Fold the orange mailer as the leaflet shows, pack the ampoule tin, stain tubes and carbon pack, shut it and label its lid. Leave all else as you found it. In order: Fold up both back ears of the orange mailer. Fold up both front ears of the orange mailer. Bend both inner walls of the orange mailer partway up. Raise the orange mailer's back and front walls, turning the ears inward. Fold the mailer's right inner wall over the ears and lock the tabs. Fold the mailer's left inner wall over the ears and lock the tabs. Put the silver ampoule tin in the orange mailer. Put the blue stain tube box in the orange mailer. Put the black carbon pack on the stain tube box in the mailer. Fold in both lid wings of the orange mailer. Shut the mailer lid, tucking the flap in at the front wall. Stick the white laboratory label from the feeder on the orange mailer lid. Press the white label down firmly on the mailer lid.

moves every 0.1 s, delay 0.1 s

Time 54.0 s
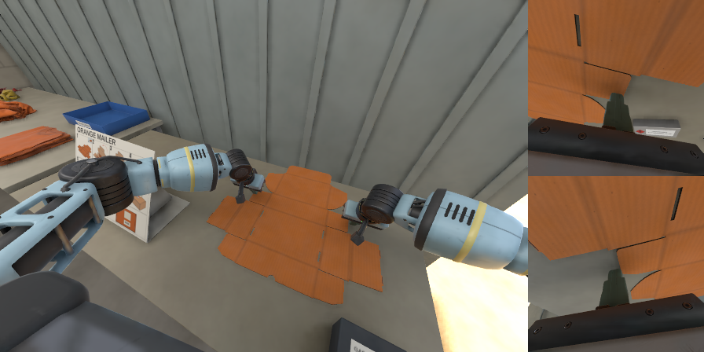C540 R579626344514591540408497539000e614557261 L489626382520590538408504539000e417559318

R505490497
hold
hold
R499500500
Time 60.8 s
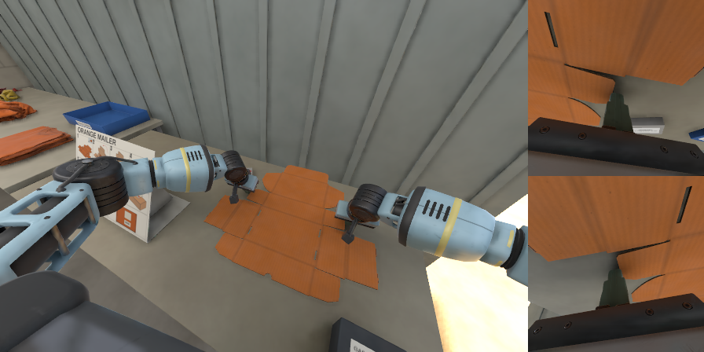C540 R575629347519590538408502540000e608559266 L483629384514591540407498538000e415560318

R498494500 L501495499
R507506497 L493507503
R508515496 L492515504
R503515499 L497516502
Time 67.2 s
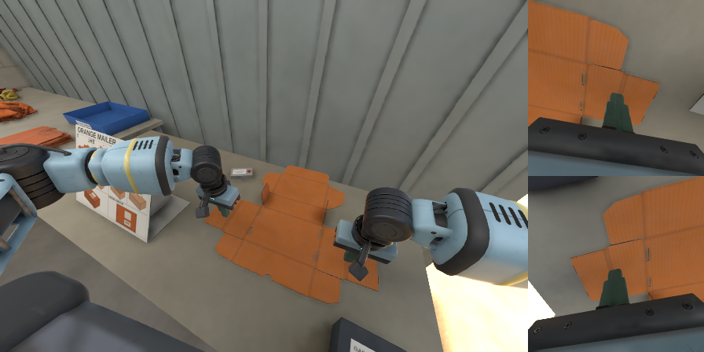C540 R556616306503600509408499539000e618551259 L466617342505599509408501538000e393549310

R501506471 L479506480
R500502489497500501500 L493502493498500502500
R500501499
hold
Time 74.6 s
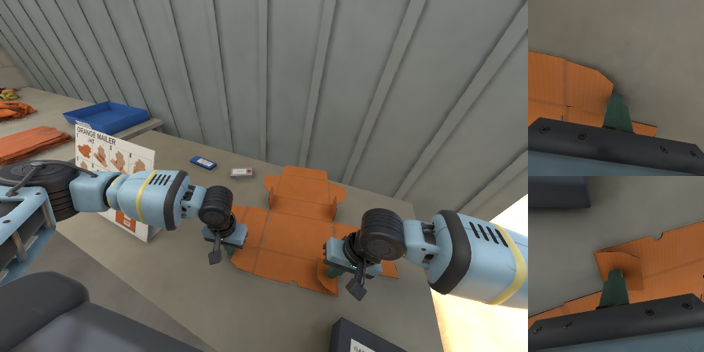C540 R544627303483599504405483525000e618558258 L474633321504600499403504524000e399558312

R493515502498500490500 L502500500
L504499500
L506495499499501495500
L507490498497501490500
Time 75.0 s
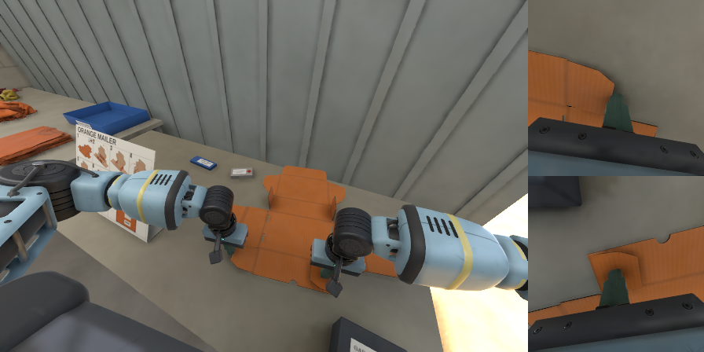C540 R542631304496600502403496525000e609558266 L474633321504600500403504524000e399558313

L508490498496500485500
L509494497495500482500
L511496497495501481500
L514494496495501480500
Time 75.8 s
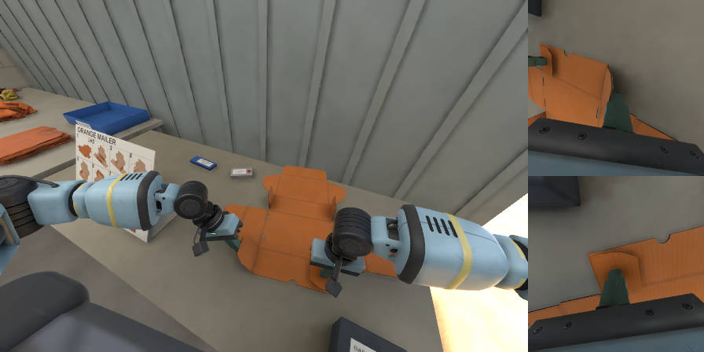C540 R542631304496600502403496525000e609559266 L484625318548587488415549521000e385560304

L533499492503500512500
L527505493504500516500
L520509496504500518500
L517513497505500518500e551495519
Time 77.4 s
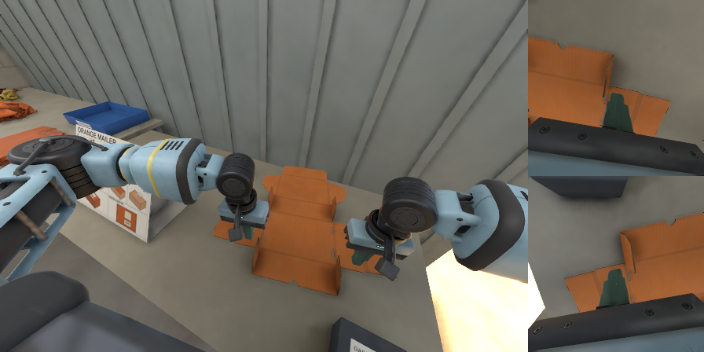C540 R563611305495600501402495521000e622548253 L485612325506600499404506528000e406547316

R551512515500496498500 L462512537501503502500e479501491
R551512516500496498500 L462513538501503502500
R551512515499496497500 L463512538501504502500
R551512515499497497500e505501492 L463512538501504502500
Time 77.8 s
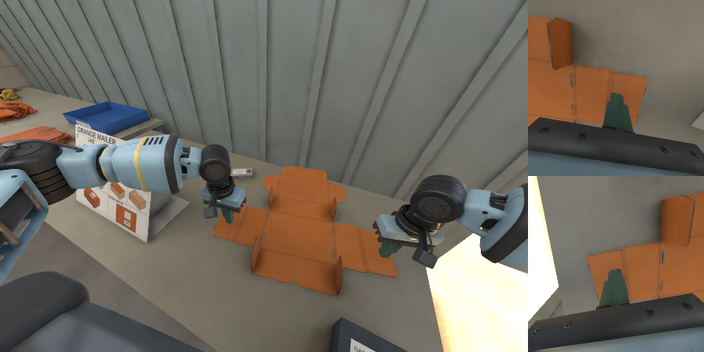C540 R582615311497600501401497516000e626549248 L470616339503600499405503532000e399548313

R551511515500497498500e504500493 L463512538501504502500
R547510514500496498500e502502496 L465511535501504502500
R529507509 L478507521
R510503503 L492503507
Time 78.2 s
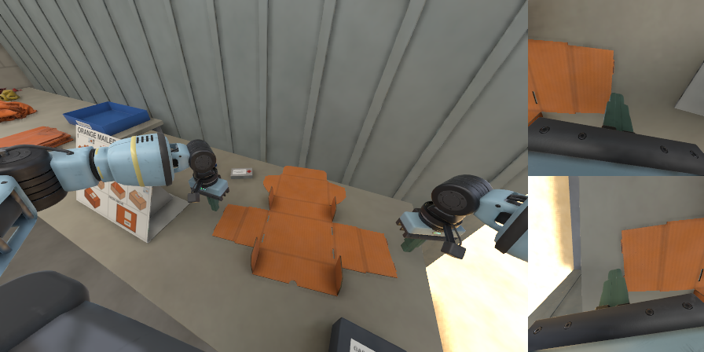C540 R603620317500600500401500511000e627550246 L455621354501600500407501538000e394550311

hold
hold
hold
hold
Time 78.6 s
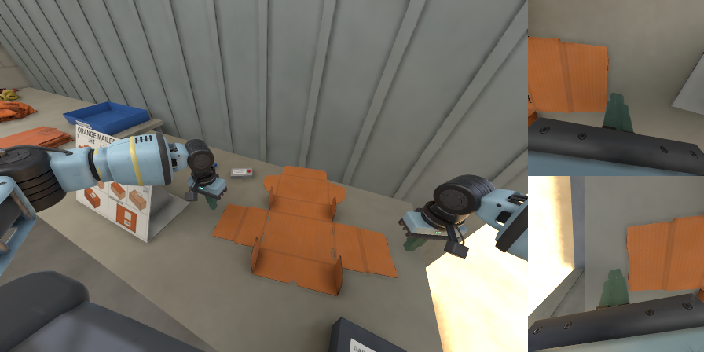C540 R604620317500600500401500511000e627550246 L455621355501600501408500538000e394550311

R499501501
hold
hold
hold
R497516502 L501516499
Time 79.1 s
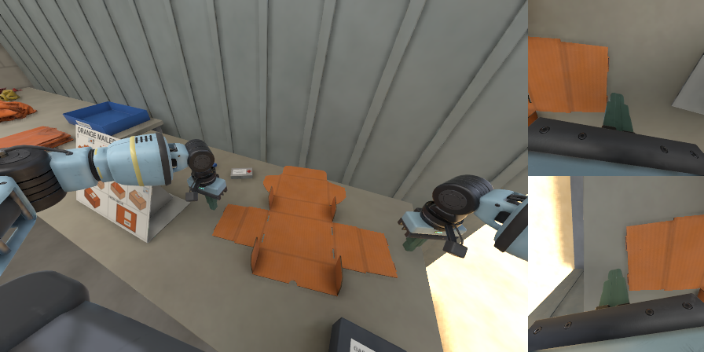C540 R604620317500600500401500511000e627550246 L455621355501600501408500538000e394550311

R495530504500499500500 L502531498500499500500
R495532504 L502533498
R496522503 L503522499
R496512501 L503511498
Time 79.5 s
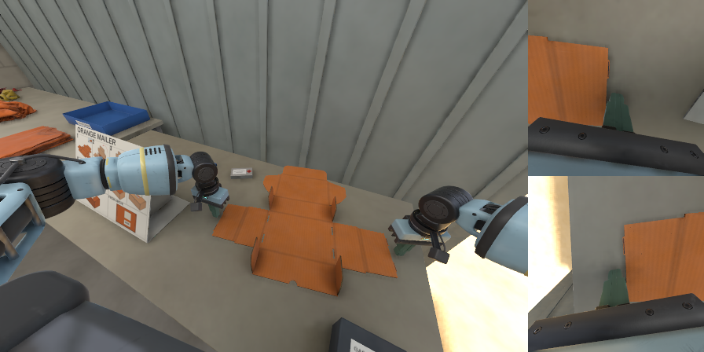C540 R602631319500600500401500510000e625555248 L455632354500600500407500537000e395554311

R496504501 L505503499500500500500
R495501501 L506501499
R495500501 L505500499
R495498501 L504498499
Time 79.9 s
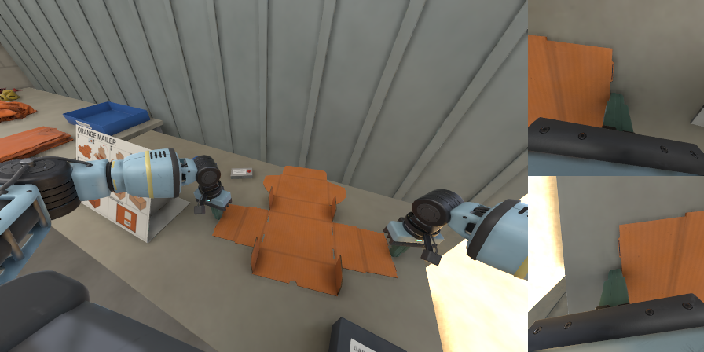C540 R600633319501600500401501510000e624557250 L457633354500600500407500537000e397556312

R495496501502499500500 L504496499501500499500
R495492501508499500500e508493490 L504492499507500496500e490493496
R495489501514499500500e514492480 L504489499513501494500
R494488501516499500500e514495478 L505488498514501493500
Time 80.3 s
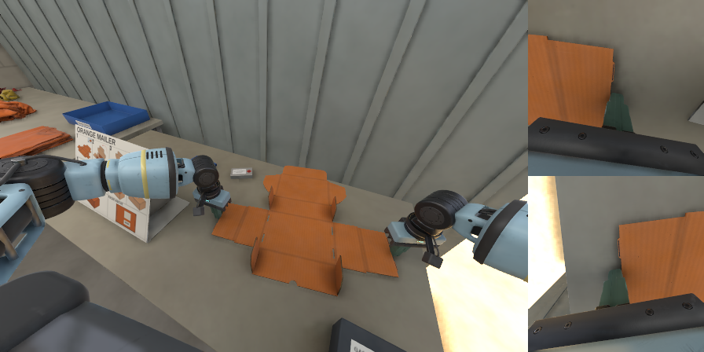C540 R600630319503600507401502510000e625555248 L457631354502600507407499536000e395554311

R495491501514499500500e511497481 L505491498513501493500
R495493501513499501500 L505493499511500494500
R495494501512499501500 L505494499510500495500
R495496501 L504496499507501496500
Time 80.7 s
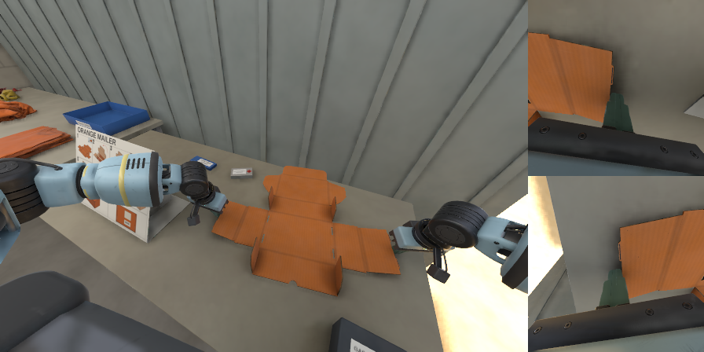C540 R600627319504596527401501510000e630554240 L458628354509596525407499536000e388553307

R495498501503499501500
hold
hold
R496500500500507501500 L504500498500493499500
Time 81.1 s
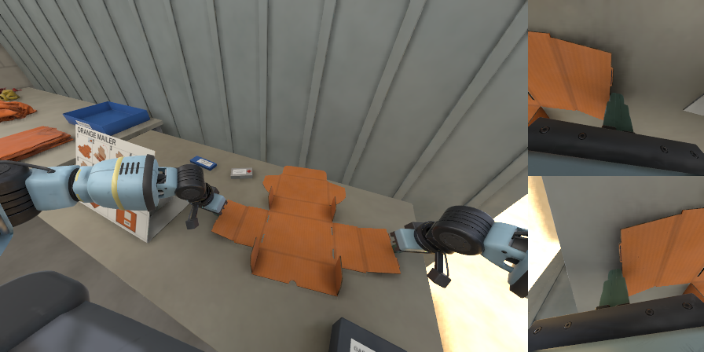C540 R599626319504595531401501510000e632554237 L458627354511595529407499536000e386553305

R495500499500514501500 L504499497500486499500
R495499499501514501500 L504499497499486499500
R495497500500510501500 L504497497499490499500
R493490501496504502500 L507490498495497500500
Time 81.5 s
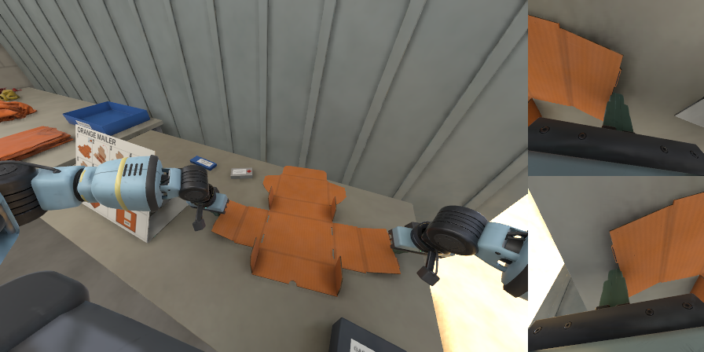C540 R599626319510595530404501527000e631554238 L458627353506595531402499520000e387554306

R490482503492498503500 L510482498491502501500
R485475504491495503500 L515475497491505501500
R481471505492495503500e491484518 L520471495492505501500
R473466507495497502500e489482520 L527466493495503500500
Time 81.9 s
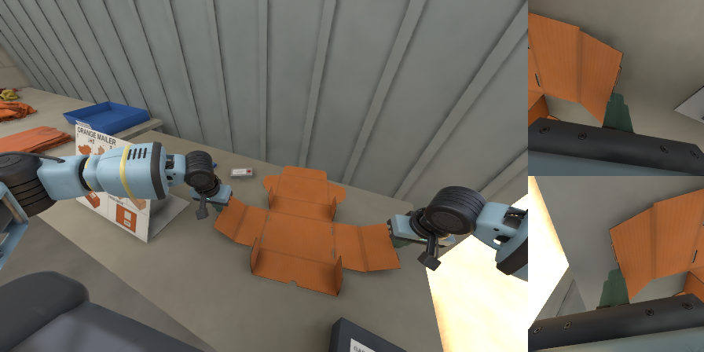C540 R595618320507598520403501525000e629552243 L462619352504598521403499522000e391551309

R466464508e488483520 L533463492
R459466510e484485524 L540465490e530482515
R453469511e479486528 L546469488
R449476512e474489531 L551476487
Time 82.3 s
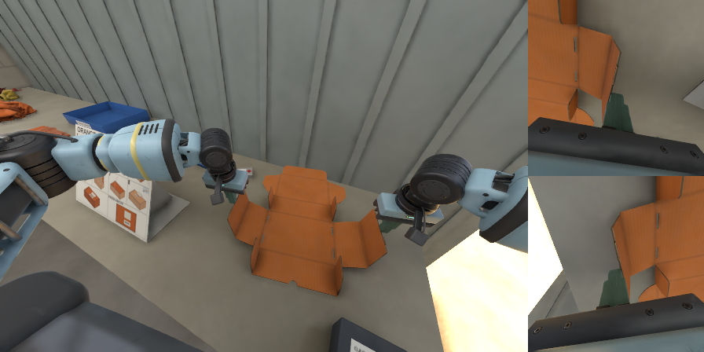C540 R580603324505598517403501524000e624544251 L477604349504598518403500524000e400545314

R448485512e471493531 L552484487
R452493512e471496528 L548493488
R463498509e477499521 L536498491
R500496500e500498500 L500496499
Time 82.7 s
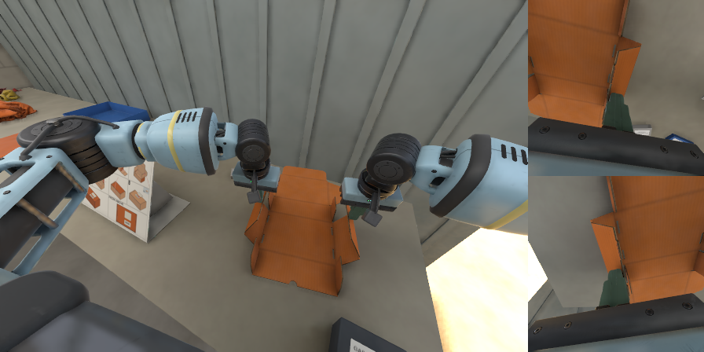C540 R559598329505598517403501523000e612541264 L498598343504598518403500524000e418540320

R536492491e524498478 L464492509
R553492488e534498466 L448492513500500500500
R553498487e530501467 L448499513
R550500489e526501468 L450501513
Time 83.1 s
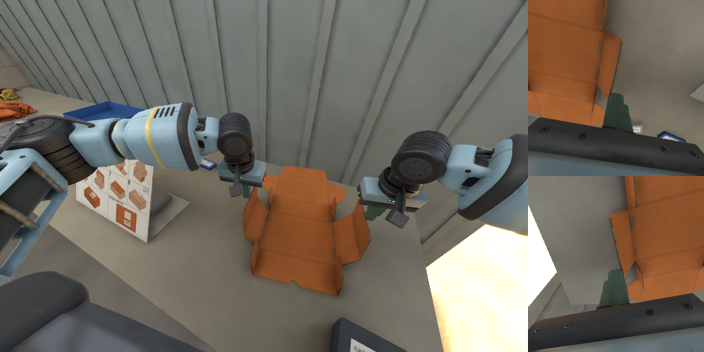C540 R573595325505598517403501523000e618540259 L484596347504598517403500524000e410540318

R542503487e521502472 L456503512499502500511
R505501478e512501483 L482500512498511502500
R465499469501500500500e501498498 L511496513496520503522
R445500465e494497509 L526495514495524504500
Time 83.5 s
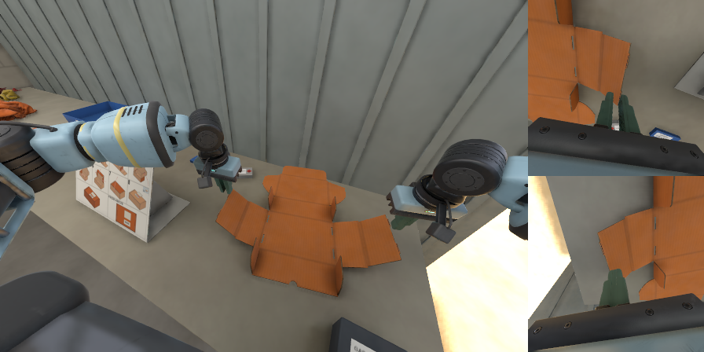C540 R582595317505598518403500523000e627541247 L471596352505599515406500534018e397541313

R443501465e490498515 L527497514494525504511
R443500464501500500500e483495521 L527496513494526504500
R442499465 L527496513495527504516
R442505468502500500500 L527502513496529503500
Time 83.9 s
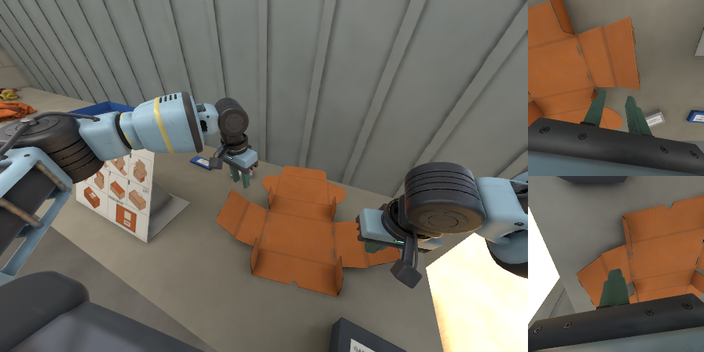C540 R557595302505598520403500523000e622539253 L483594358503600504425499567041e412539318

R440510475503500499500 L528507515497532502522
R440516485504500499500 L528514517499536502500
R441520493505500499500e446509540 L527521517500539501526
R442523496506500499500e441511536 L527524517501540500500
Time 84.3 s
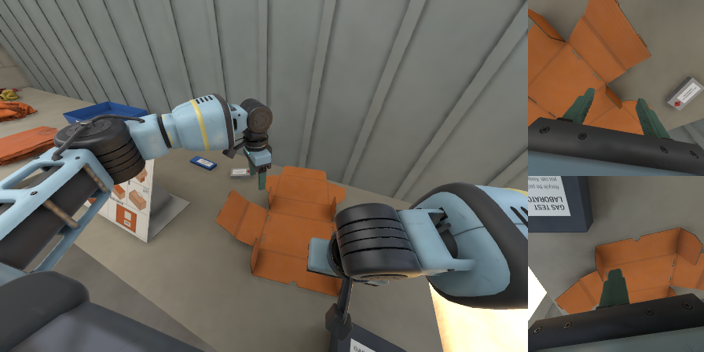C540 R528602293507596526403501524000e600541273 L496599365500600500473500596084e433543322

R442524498506500499500e439515530 L526525516501539500516
R443527503506500499500e438518524 L521528513501532500500
R444531508507500499500e438519518 L515532509501523499500
R446536515507499499500e441523511 L508538505501513499500
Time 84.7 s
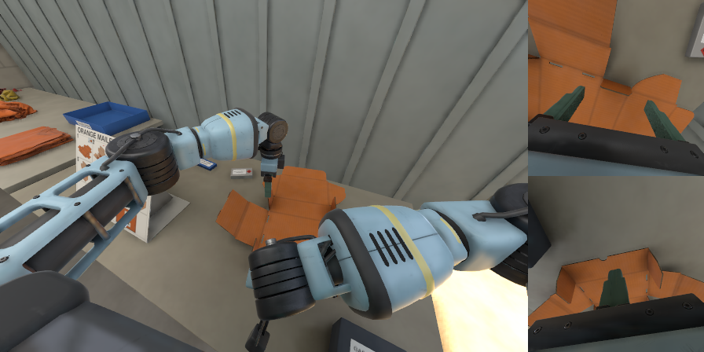C540 R507612294510594533403501524000e580546282 L504610370500600500516500599100e445548321

R451534519506499500500e449521505 L503536503
R471522513e470515501 L500524501
R491508505502500500500 L500509500
hold
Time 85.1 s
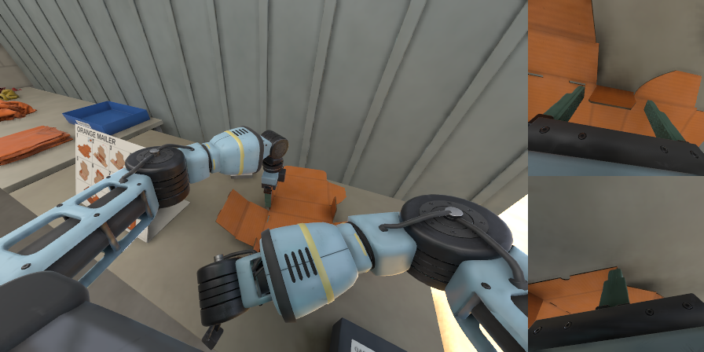C540 R491623299510591539403501524000e559555285 L506622371501600500524500597100e450555320

hold
hold
hold
hold
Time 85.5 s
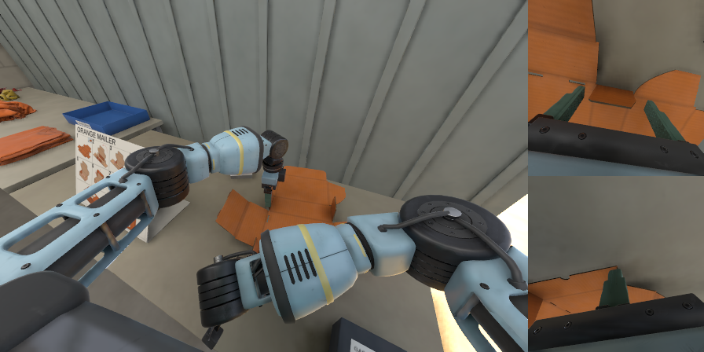C540 R491623300510591540403501524000e559555285 L506622371501600501524499597100e449555320

R501500501
hold
hold
hold
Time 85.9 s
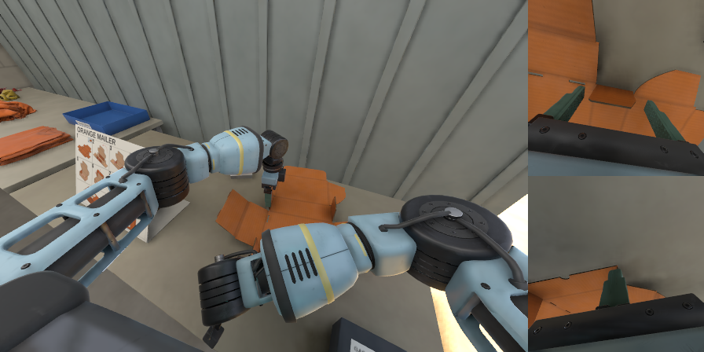C540 R491623300510591540403501524000e559555285 L506622371501600501524499597100e449555320

R503501509 L498501491
R506500518499499500500 L495501482
R506494518 L494494480499499501500
R504487514 L495485481498499501500e484488502
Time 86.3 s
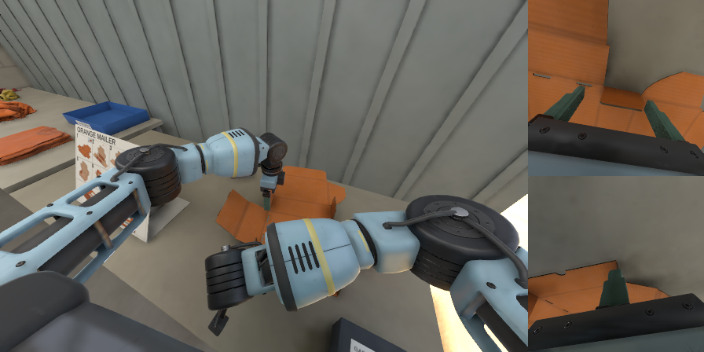C540 R492623304510592539403501523000e561555285 L504622367501600501523499597101e445555321

R504486515 L496481478495500501500
R504488516 L494482474491500502500
R504491515 L493486470487501503500
R503494513 L492489469485501504500
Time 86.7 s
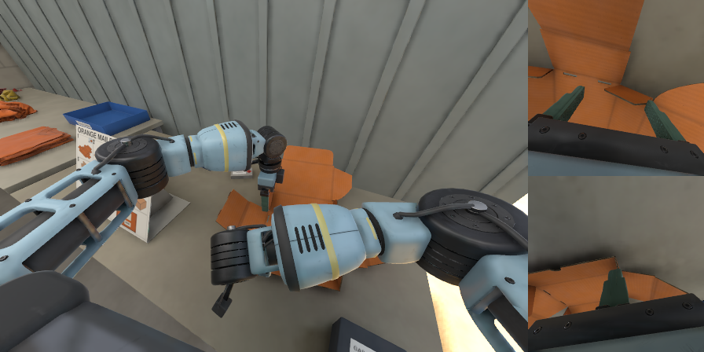C540 R494617309510592539403501522000e563552286 L503613359499600495523505597101e439551322

R503497510 L492496468485500504500
R503498509 L492503467487500504495
R503498510 L492511469490500503500e491506500
R503498511 L494516474
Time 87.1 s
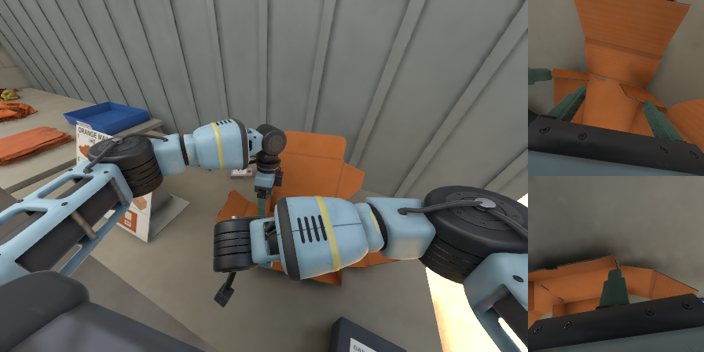C540 R494615312509592539403501522000e564550286 L500610346495598479522521595095e436550322

L496516484
hold
hold
hold
R503500514501501500500e499495500 L499509500496501501493
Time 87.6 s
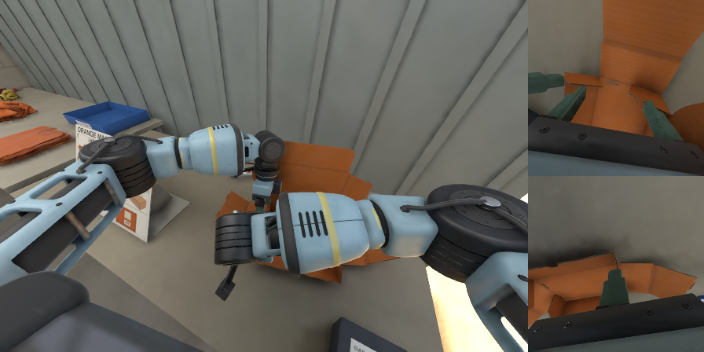C540 R495614314509592539403500523000e564550286 L499611341495598478522522595095e432550322

R505499526 L499509501
R507501531 L499509499496501501500
R507506527 L500510499498501501500
R505508517499501499500 L499512499503501500500
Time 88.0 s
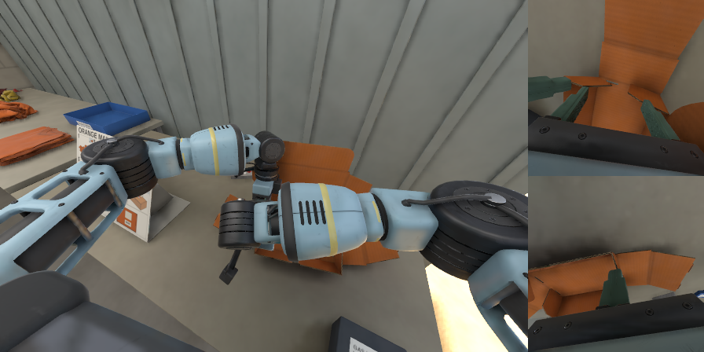C540 R496612322509591540403500523000e565548286 L499612342495597478523522595088e433551322

R502509506 L499513500508501498488
R500506499 L500513502506501498500
R499502492 L500513503502500499490
R500497488 L501514505501500500500
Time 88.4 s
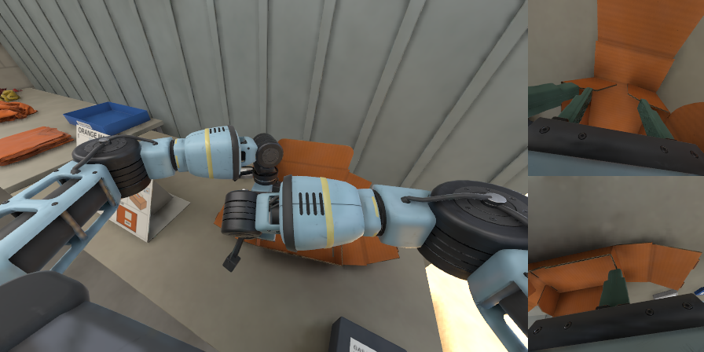C540 R497612325510591540403500524000e564548286 L499613342497599488524513596076e430550322

R502489488498501501500 L501513504502500500491
R509487484495501502500 L501515505505500499500
R516487481492500502500e521491497 L501514505507500498491
R521487479490500502500e525491496 L501516505507500498500
